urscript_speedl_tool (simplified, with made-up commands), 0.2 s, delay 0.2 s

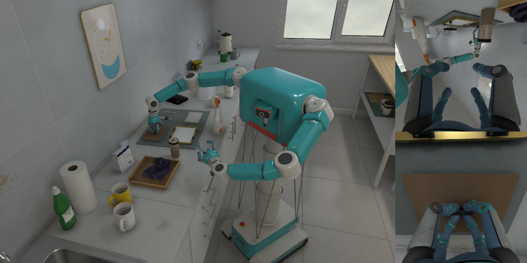R -325 969 1595, -1 100 0, -85 0 -53, 14, tips 0 -14 122, 15 0 122, 0 13 122, -13 0 122. L -10 837 1191, -37 0 93, -66 71 -26, 60, tips 0 37 123, 37 0 123, 0 -37 123, -37 0 123. Base. Camera 1852, -3 53 85, 100 5 0

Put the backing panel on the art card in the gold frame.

right: speedl(in_tool([0.137, -0.155, -0.031, 0.00, 0.00, -0.02]), a=5)
right: rq_move(255)
right: set_thumb([0.000, 0.000, 0.000])
right: set_index([0.000, 0.000, 0.000])
right: set_middle([0.000, 0.000, 0.000])
right: set_ring([0.000, 0.000, 0.000])
left: speedl(in_tool([0.000, 0.000, 0.000, 0.00, 0.00, 0.00]), a=5)
left: rq_move(133)
left: set_thumb([0.000, 0.000, 0.000])
left: set_index([0.000, 0.000, 0.000])
left: set_middle([0.000, 0.000, 0.000])
left: set_ring([0.000, 0.000, 0.000])
set_base([0.000, 0.000, 0.00])
